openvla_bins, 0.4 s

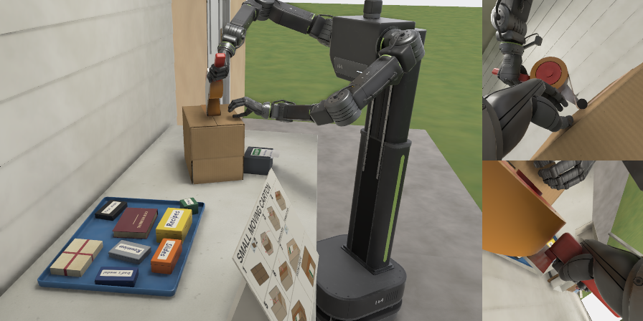R -123 -292 1513, -82 48 -32, 54 83 -15, 0, tips 30 53 86, 16 27 65, 4 25 64, -7 22 63, -19 25 64. L -31 -186 1672, -85 45 27, 52 80 30, 17, tips 13 -26 104, 17 -56 105, 3 -56 105, -10 -56 102, -23 -58 92. Base. Camera 746, 1 -92 -40

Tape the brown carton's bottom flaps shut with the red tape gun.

134 147 105 145 128 132 0 128 128 128 128 128 128 128 128 128 128 128 128 128 128 128 128 128 128 128 128 128 133 127 130 128 128 128 128 128 128 128 128 128 128 128 128 128 128 128 128
